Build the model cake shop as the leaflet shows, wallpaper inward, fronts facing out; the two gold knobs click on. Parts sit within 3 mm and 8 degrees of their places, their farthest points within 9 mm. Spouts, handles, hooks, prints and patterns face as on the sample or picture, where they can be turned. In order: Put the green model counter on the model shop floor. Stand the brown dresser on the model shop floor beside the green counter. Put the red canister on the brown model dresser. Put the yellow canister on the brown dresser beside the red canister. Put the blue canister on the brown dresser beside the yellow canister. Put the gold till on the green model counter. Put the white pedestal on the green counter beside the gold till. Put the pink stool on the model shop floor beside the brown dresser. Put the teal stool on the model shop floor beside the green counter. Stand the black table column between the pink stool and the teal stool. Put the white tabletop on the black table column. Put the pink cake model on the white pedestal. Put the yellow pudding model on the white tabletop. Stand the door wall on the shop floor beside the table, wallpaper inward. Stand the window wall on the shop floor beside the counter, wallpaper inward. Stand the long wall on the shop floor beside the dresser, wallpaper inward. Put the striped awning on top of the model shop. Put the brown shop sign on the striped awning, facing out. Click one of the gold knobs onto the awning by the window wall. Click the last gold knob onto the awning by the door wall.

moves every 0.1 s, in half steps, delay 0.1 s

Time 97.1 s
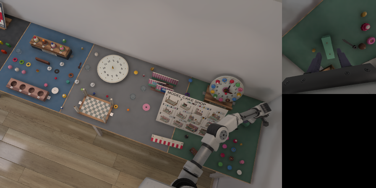C570 R689897354500600500434500424047e611818314

R500544500
R500530500
R500520500
R500510500
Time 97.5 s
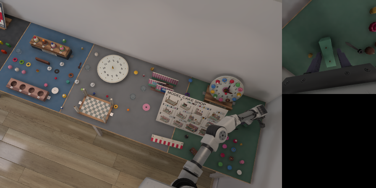C570 R689906354500600499435500424047e612824314

hold
hold
R500500500500500500475
hold
hold
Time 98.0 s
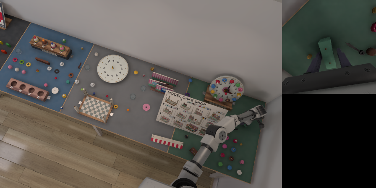C570 R689908354500600500435500424047e612825314

hold
hold
hold
hold
R500500500500500500492
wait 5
R500480500
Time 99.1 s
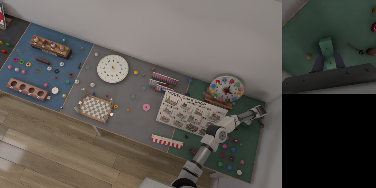C570 R689908354500600499435500424029e612825314

R500456500
R498430501
R496416500
R494400501500502500500
